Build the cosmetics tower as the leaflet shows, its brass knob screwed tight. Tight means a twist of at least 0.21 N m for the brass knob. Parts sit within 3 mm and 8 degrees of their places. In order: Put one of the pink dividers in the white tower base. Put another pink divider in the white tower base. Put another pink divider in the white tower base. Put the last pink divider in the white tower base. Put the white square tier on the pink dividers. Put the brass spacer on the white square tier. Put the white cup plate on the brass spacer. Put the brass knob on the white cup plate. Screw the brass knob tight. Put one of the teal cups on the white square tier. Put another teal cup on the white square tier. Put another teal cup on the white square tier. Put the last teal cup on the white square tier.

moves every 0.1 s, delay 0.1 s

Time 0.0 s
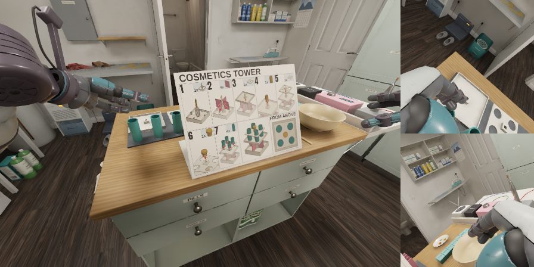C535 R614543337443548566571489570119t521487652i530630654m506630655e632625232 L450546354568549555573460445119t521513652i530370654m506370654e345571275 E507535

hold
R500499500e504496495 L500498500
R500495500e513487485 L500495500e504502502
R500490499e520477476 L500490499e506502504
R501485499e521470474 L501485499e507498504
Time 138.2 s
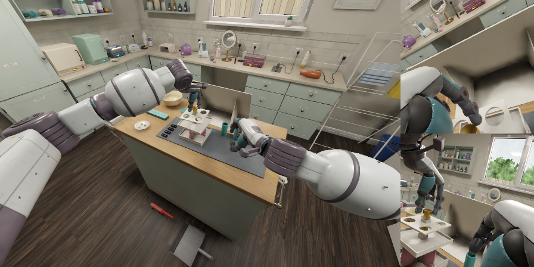C543 R534610361464582544509456589020t524530633i525586635m509555593e655592264 L493610417502600502479502402004t502458653i541423655m509445587e393573325 E500543

Lt517508500i484493500
Lt513503500i489498500
Lt507495499i495505499
Lt503489498i499512498
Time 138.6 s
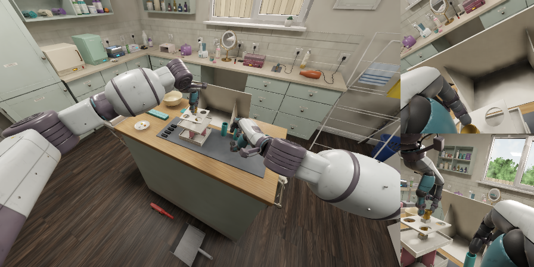C543 R534610362464582544509456589020t524530633i525586635m509555593e655592264 L493610417502600502479502402016t520466653i524416655m509445587e393573325 E500543

Lt502487498i501513498
Lt498489498i502512498
Lt497488497i503512497
Lt496488497i504512497
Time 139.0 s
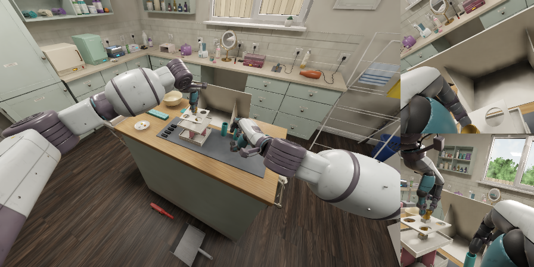C543 R534610362464582544509456589020t524530633i525586635m509555593e655592264 L493610417502600502479502402010t520463653i524419655m509445587e393573325 E500543

Lt496487497i506513496
Lt496486498i506513497
Lt496485498i505514497
Lt497484498i503515497
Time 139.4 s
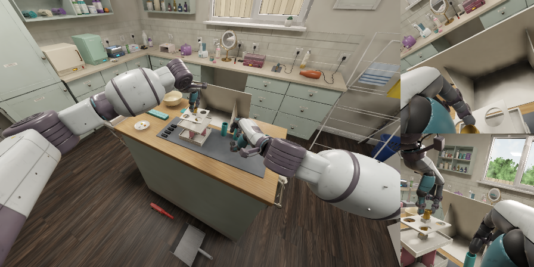C543 R534610362464582544509456589020t524530633i525586635m509555593e655592264 L493610417502600502479502402007t512460653i532421655m509445587e393573325 E500543

Lt499485498i502515496
Lt501486498i500515496
Lt496499500i504502499
Lt495502500i504499500
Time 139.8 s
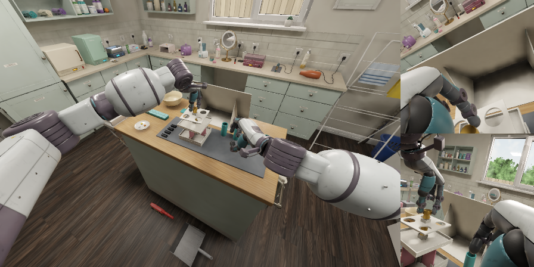C543 R534610362464582544509456589020t524530633i525586635m509555593e655592264 L493610417502600502479502402000t505455653i539426655m509445587e393573326 E500543

Lt496504500i502497500
Lt503507500i497494500
Lt511510500i489491500
Lt517509500i484491500
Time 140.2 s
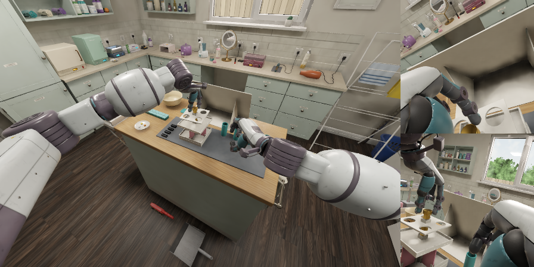C543 R534610361464582544509456589020t524530633i525586635m509555593e655592264 L493610417502600502479502402006t504460653i539422655m509445587e393573325 E500543

Lt515506500i486496500
Lt509498499i492503499
Lt504491498i498510498
Lt502487498i501513498
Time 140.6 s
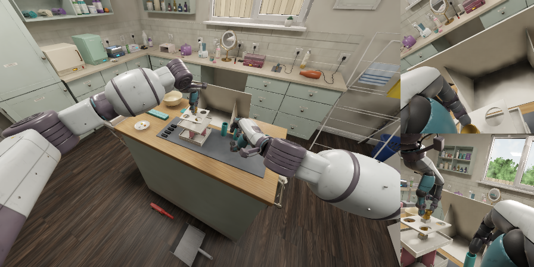C543 R534610362464582544509456589020t524530633i525586635m509555593e655592264 L493610417502600502479502402013t521465653i523417655m509445587e393573325 E500543

Lt499488498i502512498
Lt498489498
Lt497488497i504512497
Lt496487498i505513497
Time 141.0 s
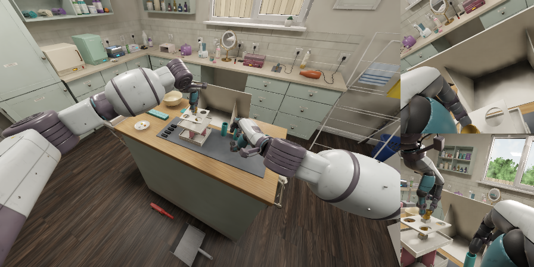C543 R534610362464582544509456589020t524530633i525586635m509555593e655592264 L493610417502600502479502402010t520463653i524419655m509445587e393573325 E500543

Lt496486498i506513497
Lt496485498i505514497
Lt497485498i504515497
Lt499485498i503516496
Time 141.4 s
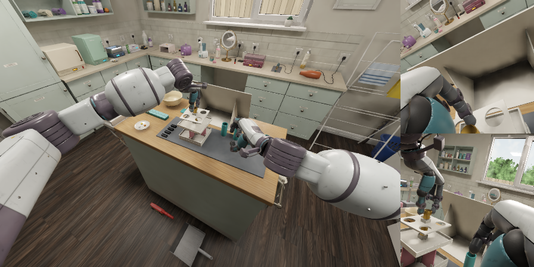C543 R534610362464582544509456589020t524530633i525586635m509555593e655592264 L493610417502600502479502402005t511459653i533421656m509445587e393573326 E500543

Lt501486498
Lt496498500i503503499
Lt495502500i503500500
Li504498500
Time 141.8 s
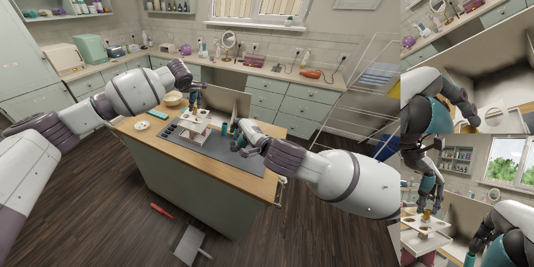C543 R534610362464582544509456589020t524530633i525586635m509555593e655592264 L493610417502600502479502402000t504455653i540426655m509445587e393573326 E500543

Lt500506500i499495500
Lt508509500i492492500
Lt515510500i485491500
Lt517508500i485494500
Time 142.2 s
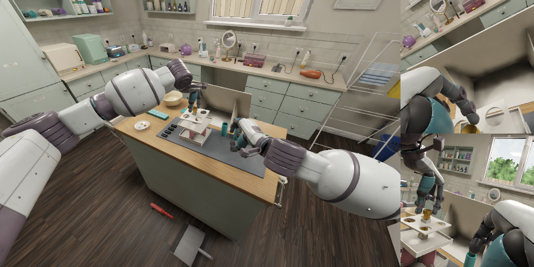C543 R534610362464582544509456589020t524530633i525586635m509555593e655592264 L493610417502600502479502402009t507462653i536419655m509445587e393573325 E500543

Lt511502499i490500499
Lt506494499i496507499
Lt502487498i500512498
Lt499487498i501513498
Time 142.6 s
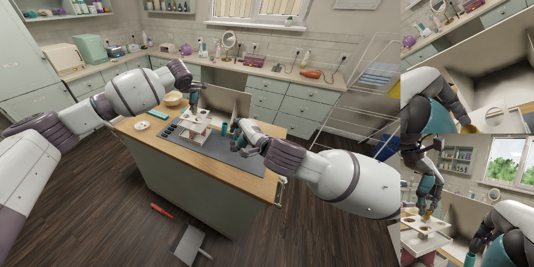C543 R534610362464582544509456589020t524530633i525586635m509555593e655592264 L493610417502600502479502402012t521464652i523418655m509445587e393573325 E500543

Li502512498
Lt497489497i503512497
Lt496488498i505512497
Lt496487497i506513496
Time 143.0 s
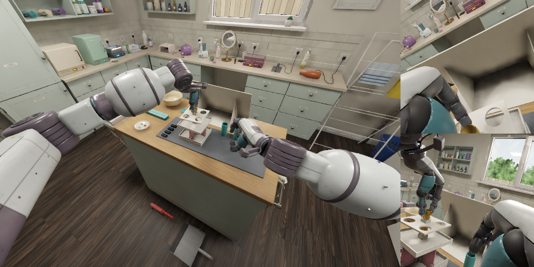C543 R534610362464582544509456589020t524530633i525586635m509555593e655592264 L493610417502600502479502402010t519463653i525420655m509445587e393573325 E500543

Lt496485498i506514497
Lt497485498i505514497
Lt498484498i503515497
Lt500485498i501515496
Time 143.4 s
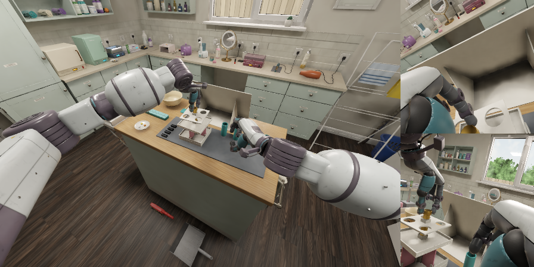C543 R534610362464582544509456589020t524530633i525586635m509555593e655592264 L493610417502600502479502402004t510458653i535423655m509445587e393573326 E500543

Lt495497500i503504499
Lt495500500i503501499
Lt495502500i504499500
Lt499504500i502497500
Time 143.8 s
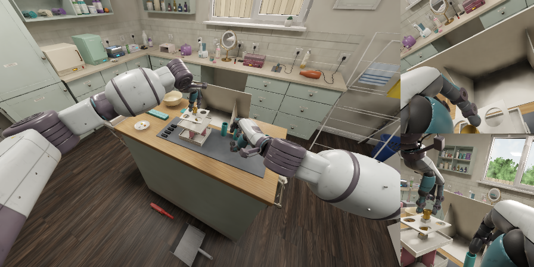C543 R534610362464582544509456589020t524530633i525586635m509555593e655592264 L493610417502600502479502402000t503456653i540425655m509445587e393573325 E500543

Lt505507500i495494500
Lt513510500i488491500
Lt517509500i484492500
Lt513504500i487497500
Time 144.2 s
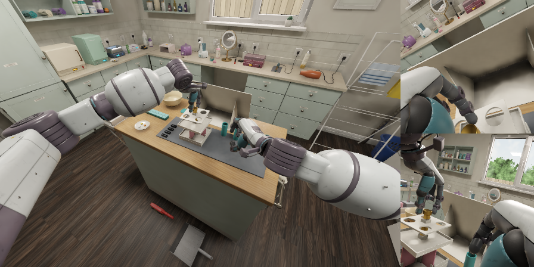C543 R534610362464582544509456589020t524530633i525586635m509555593e655592264 L493610417502600502479502402012t511464653i533417655m509445587e393573325 E500543

Lt507497499i493504499
Lt504490498i499511498
Lt502487498i501513498
Lt499488498i502512498
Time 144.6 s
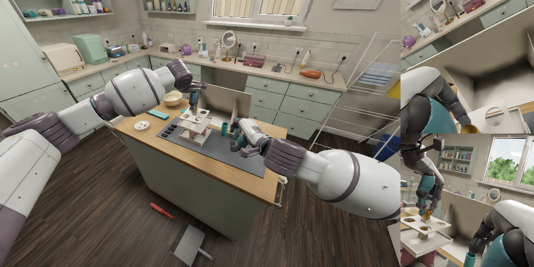C543 R534610362464582544509456589020t524530633i525586635m509555593e655592264 L493610417502600502479502402011t521464653i523419654m509445587e393573325 E500543

Lt498489497i503512497
L500501500t497488497i504512497
Lt496487497i505513497
Lt496486498i506513497
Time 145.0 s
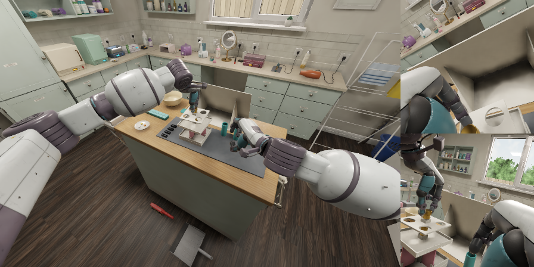C543 R534610362464582544509456589020t524530633i525586635m509555593e655592264 L493610417502600502479502402010t518463653i526420655m509445587e393573325 E500543

Lt496485498i506514497
Lt497484498i504515497
Lt499485498i502515496
Lt501486498i500515496
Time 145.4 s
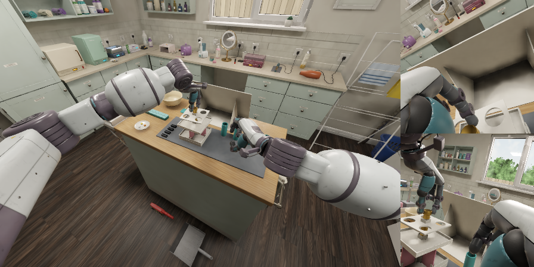C543 R534610362464582544509456589020t524530633i525586635m509555593e655592264 L493610417502600502479502402002t508457653i536423655m509445587e393573326 E500543

Lt496499500i503503499
Lt495502500i504499500
Lt497504500i503497500
Lt502507500i498494500
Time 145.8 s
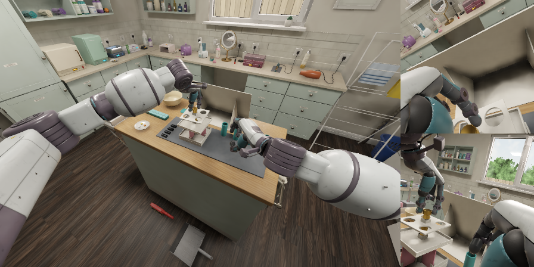C543 R534610362464582544509456589020t524530633i525586635m509555593e655592264 L493610417502600502479502402000t502456653i542425655m509445587e393573325 E500543

Lt510510500i491491500
Lt516510500i485491500
Lt515507500i485494500
Lt510500499i491501499
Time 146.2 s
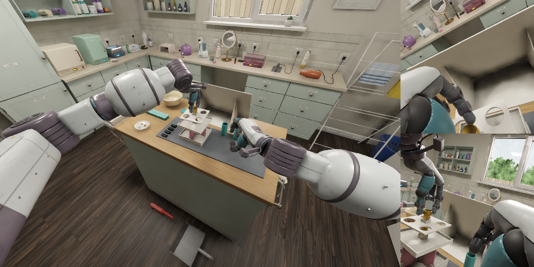C543 R534610362464582544509456589020t524530633i525586635m509555593e655592264 L493610417502600502479502402015t515466653i530415655m509445587e393573325 E500543

Lt505492499i497509499
Lt502487498i500514498
Lt499488498i501513498
Lt498489498
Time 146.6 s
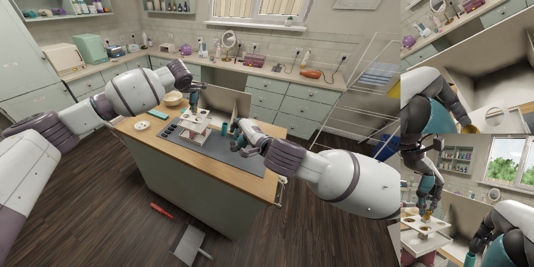C543 R534610362464582544509456589020t524530633i525586635m509555593e655592264 L493610417502600502479502402011t521463653i523419655m509445587e393573325 E500543

Lt497488497i503512497
Lt496488498i505512497
Lt496486498i507513497
Lt496485498i507514497
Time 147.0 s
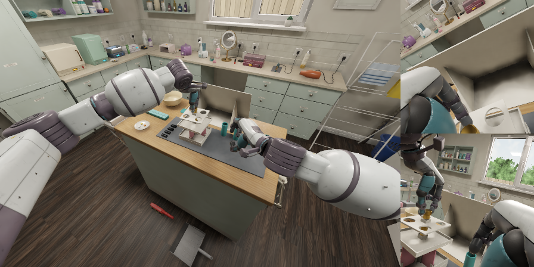C543 R534610362464582544509456589020t524530633i525586635m509555593e655592264 L493610417502600502479502402009t516462653i527420655m509445587e393573325 E500543

Lt497485498i505515497
Lt498485498i502515496
Lt500486498i500515496
Lt496497500i503504500
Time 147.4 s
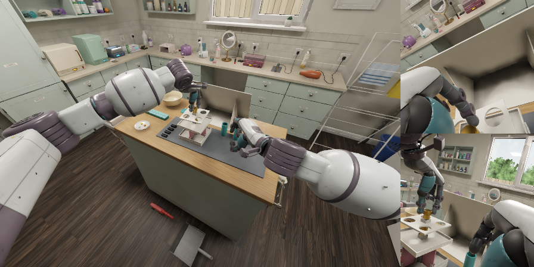C543 R534610362464582544509456589020t524530633i525586635m509555593e655592264 L493610417502600502479502402001t507456653i537424655m509445587e393573326 E500543

Lt495500500i504501500
Lt495502500i504499499
Lt499505500i500496499
Lt507509500i494492500
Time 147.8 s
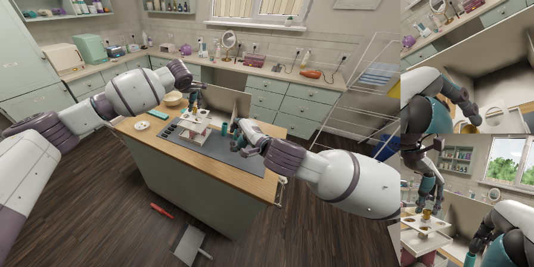C543 R534610361464582544509456589020t524530633i525586635m509555593e655592264 L493610417502600502479502402001t501456653i542425655m509445587e393573325 E500543

Lt514510500i486491500
Lt517508500i484493500
Lt512503500i488498500
Lt507495499i495506499
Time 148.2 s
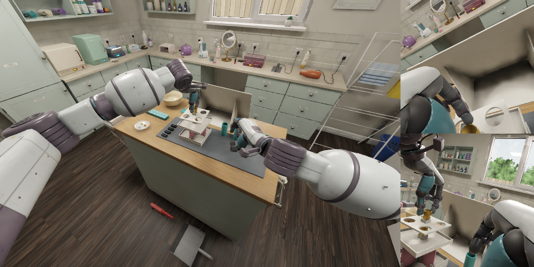C543 R534610362464582544509456589020t524530633i525586635m509555593e655592264 L493610417502600502479502402016t518466653i526415655m509445587e393573325 E500543

Lt503489498i499512498
Lt502487497i501513497
Lt499488498i502512498
Lt497488497i503512497
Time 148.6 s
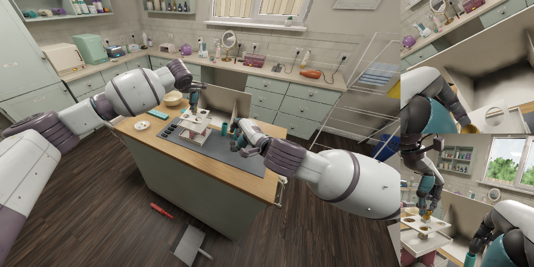C543 R534610362464582544509456589020t524530633i525586635m509555593e655592264 L493610417502600502479502402011t521463653i523419654m509445587e393573325 E500543

Lt496488497i504512497
Lt496487497i506513497
Lt495486498i506513497
Lt496485498i506514497
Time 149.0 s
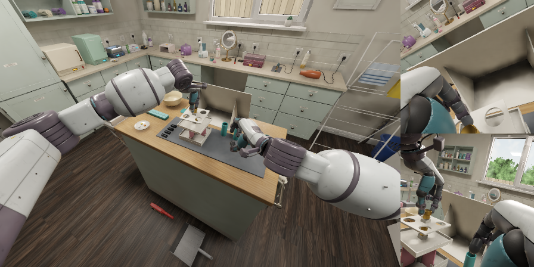C543 R534610362464582544509456589020t524530633i525586635m509555593e655592264 L493610417502600502479502402009t515462653i529420655m509445587e393573325 E500543

Lt498484498i504515497
Lt500485498i502515497
Lt501486498i499514496
Lt496499500i503502499
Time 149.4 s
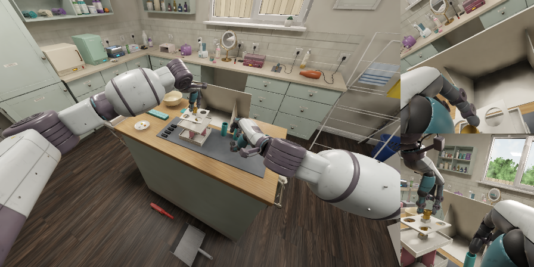C543 R534610362464582544509456589020t524530633i525586635m509555593e655592264 L493610417502600502479502402000t507456653i538425655m509445587e393573326 E500543

Lt494502500i504499499
Lt497504500i503497500
Lt503507500i497494500
L500500500t511510500i489491500
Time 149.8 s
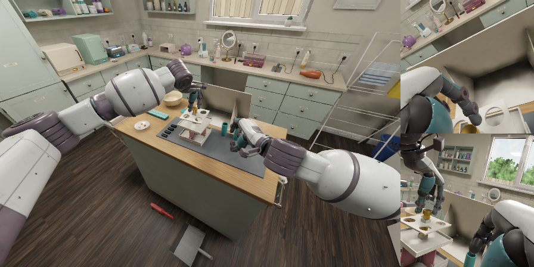C543 R534610361464582544509456589020t524530633i525586635m509555593e655592264 L493610417502600502479502402002t501457653i542424655m509445587e393573325 E500543

Lt517510500i484492500
Lt515505500i486496500
Lt509498499i492503499
Lt504491498i498509498
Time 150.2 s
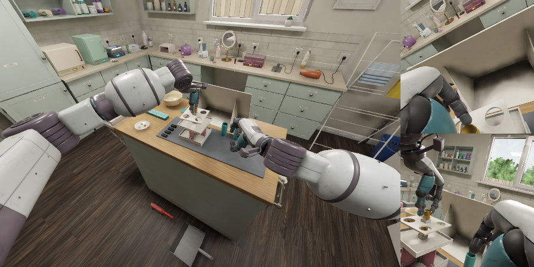C543 R534610362464582544509456589020t524530633i525586635m509555593e655592264 L493610417502600502479502402016t520467653i525415655m509445587e393573325 E500543

Lt502487498i501513498
Lt499488498i502512498
Lt498489498
Lt497488497i504512497
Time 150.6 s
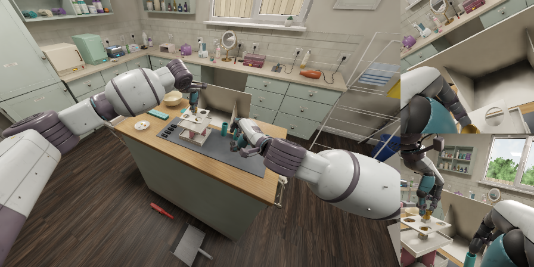C543 R534610362464582544509456589020t524530633i525586635m509555593e655592264 L493610417502600502479502402010t521463653i524419655m509445587e393573325 E500543

Lt496487497i505512497
Lt495486498i506513497
Lt496485498i506514497
Lt497485498i505515497
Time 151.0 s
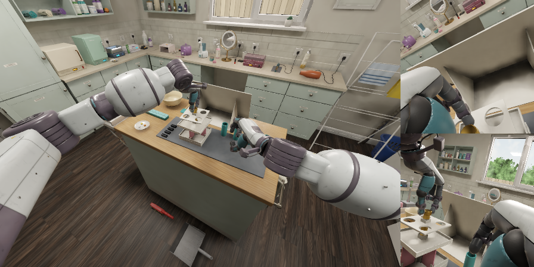C543 R534610362464582544509456589020t524530633i525586635m509555593e655592264 L493610417502600502479502402007t513461653i531421655m509445587e393573325 E500543

Lt499485498i503515497
Lt501486498i500515496
Lt496498500i502503500
Lt495501500i503500500
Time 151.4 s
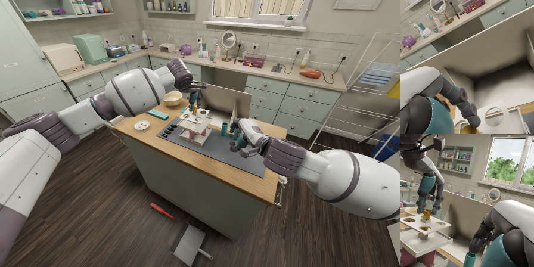C543 R534610362464582544509456589020t524530633i525586635m509555593e655592264 L493610417502600502479502402000t506455653i539426655m509445587e393573326 E500543

Lt495503500i503498500
Lt500505500i499495499
Lt508509500i492492500
Lt516510500i486491500
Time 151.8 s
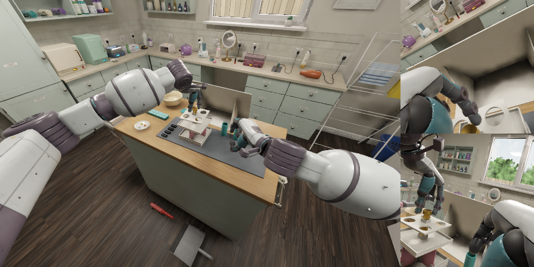C543 R534610361464582544509456589020t524530633i525586635m509555593e655592264 L493610417502600502479502402004t502459653i540423655m509445587e393573325 E500543

Lt517508500i485493500
Lt511501499i490500499
Lt506493499i496507499
Lt503488498i500513498
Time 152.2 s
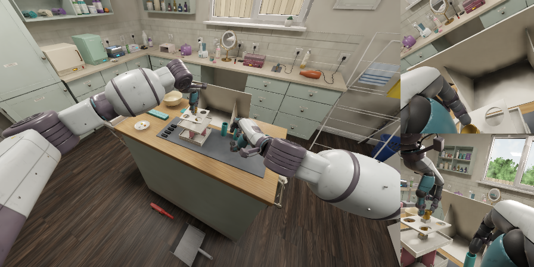C543 R534610362464582544509456589020t524530633i525586635m509555593e655592264 L493610417502600502479502402015t520466653i524416654m509445587e393573325 E500543

Lt499488498i501513498
Li502512498
Lt497488497i503512497
Lt497488497i505512497
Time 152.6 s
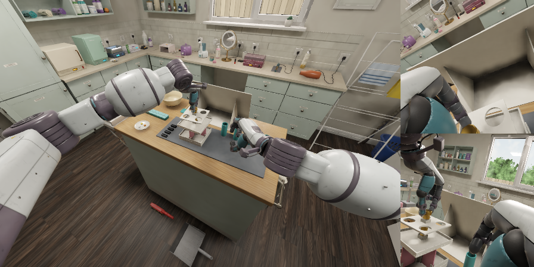C543 R534610362464582544509456589020t524530633i525586635m509555593e655592264 L493610417502600502479502402010t520463653i524420655m509445587e393573325 E500543

Lt496487498i506513497
Lt496485498i506513497
Lt496484498i505514497
Lt498484498i503515496
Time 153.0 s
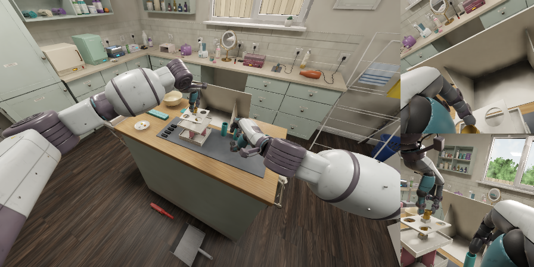C543 R534610362464582544509456589020t524530633i525586635m509555593e655592264 L493610417502600502479502402006t512460653i533421655m509445587e393573325 E500543

Lt500485498i501515496
Lt496497500i503504500
Lt496500500i503501500
Lt495503500i504499500
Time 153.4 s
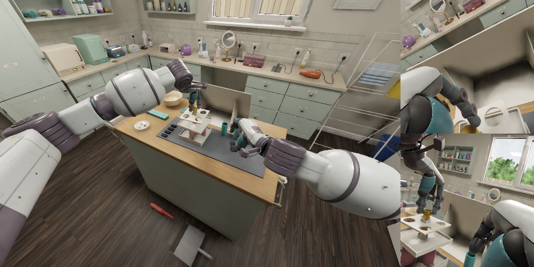C543 R534610362464582544509456589020t524530633i525586635m509555593e655592264 L493610417502600502479502402000t504455653i540426655m509445587e393573326 E500543

Lt498504500i501497499
Lt505508500i495493500
Lt513510500i488491500
Lt517509500i484492500
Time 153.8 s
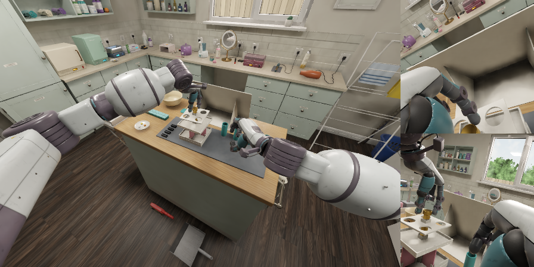C543 R534610361464582544509456589020t524530633i525586635m509555593e655592264 L493610417502600502479502402007t505461653i538420655m509445587e393573325 E500543

Lt513504500i487497500
Lt508497499i494504499
Lt504489498i499511498
Lt502487498i501513498
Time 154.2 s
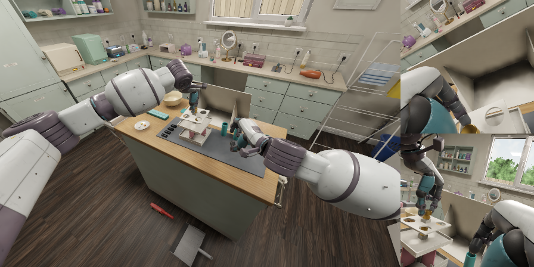C543 R534610362464582544509456589020t524530633i525586635m509555593e655592264 L493610417502600502479502402013t521465653i524418655m509445587e393573325 E500543

Lt499488498i502512498
Lt498489498
Lt497488497i504512497
L500501500t496487497i505513497
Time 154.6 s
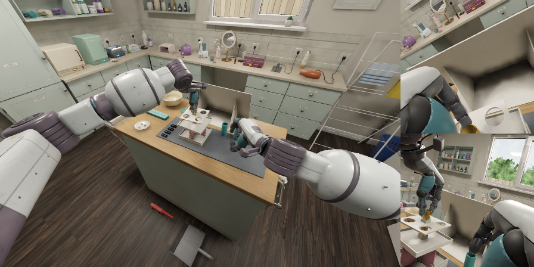C543 R534610362464582544509456589020t524530633i525586635m509555593e655592264 L493610417502600502479502402010t519463653i525419655m509445587e393573325 E500543

Lt495486497i506513496
Lt495485498i505514497
Lt497484498i504515496
Lt499485499i502515497
